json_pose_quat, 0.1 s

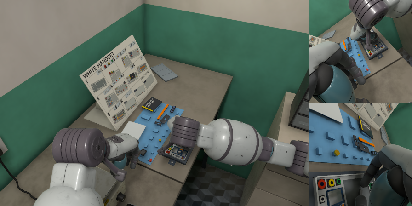R 573 -495 15, -24 -34 -91, 72 -69 6, 8, tips 24 37 133, 26 79 135, 8 54 93. L 641 -190 154, 0 0 -100, -2 100 0, 30, tips 21 -33 153, 30 -83 155, 6 -83 154. Base. Camera 368 145 786, 35 -66 -66, -88 -47 0
{"right": {"position": [0.573, -0.495, 0.015], "rotation": [0.111, 0.900, 0.380, -0.179], "gripper": 0.008, "thumb": [0.024, 0.037, 0.133], "index": [0.026, 0.079, 0.135], "middle": [0.008, 0.054, 0.093]}, "left": {"position": [0.641, -0.190, 0.154], "rotation": [0.001, 0.011, -1.000, 0.001], "gripper": 0.030, "thumb": [0.021, -0.033, 0.153], "index": [0.030, -0.083, 0.155], "middle": [0.006, -0.083, 0.154]}, "base": [0.000, 0.000, 0.000]}

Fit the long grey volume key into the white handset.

{"right": {"position": [0.573, -0.496, 0.017], "thumb": [0.024, 0.038, 0.133], "index": [0.026, 0.078, 0.135]}, "left": {"position": [0.641, -0.190, 0.153], "index": [0.030, -0.083, 0.154]}}
